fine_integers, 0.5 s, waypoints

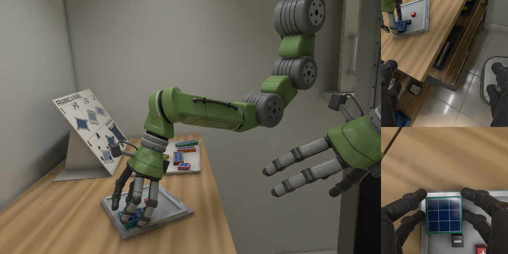R 645 -43 38, 47 11 -88, 23 -97 0, 47, tips 18 -32 147, 18 31 147, -18 34 147, -18 -38 147. L 350 166 140, 33 -62 -71, -94 -17 -28, 126, tips 18 74 147, 18 -74 147, -18 -74 147, -18 74 147. Base. Camera 665 527 350, -29 -93 -23, -95 31 -5
64540,-4312,3780,-29680,-3450,-7560,4652,1842,-3173,14655,1842,3079,14659,-1842,3387,14689,-1842,-3833,14735,35016,16581,13973,19678,-18408,10445,12610,1843,7402,14657,1842,-7408,14653,-1842,-7408,14653,-1842,7409,14653,0,0,0

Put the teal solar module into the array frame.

64737,-4447,5177,-30237,-3479,-5586,4813,1842,-3220,14662,1842,3200,14719,-1842,3040,14631,-1842,-2299,14542,35061,16535,13965,19681,-18425,10455,12610,1843,7402,14656,1842,-7410,14652,-1842,-7410,14652,-1842,7410,14652,-6,-8,0
